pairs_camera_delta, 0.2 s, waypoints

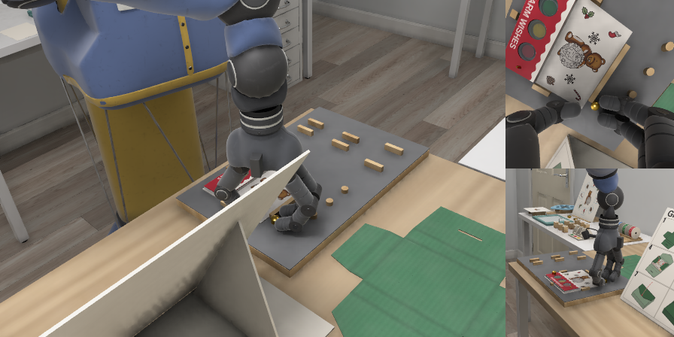R 26 82 832, 7 80 59, 96 10 -25, 26, tips 0 -25 159, 15 24 160, -15 23 160. Base. Camera 579, -7 -81 -59

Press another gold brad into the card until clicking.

position x=+9 y=+5 z=-5 grip=-11 thumb thumb_x=+0 thumb_y=+5 thumb_z=+0 index index_x=+0 index_y=-6 index_z=-1 middle middle_x=+0 middle_y=-5 middle_z=+0 | base forward=+0 left=+1 turn_left=+0.0
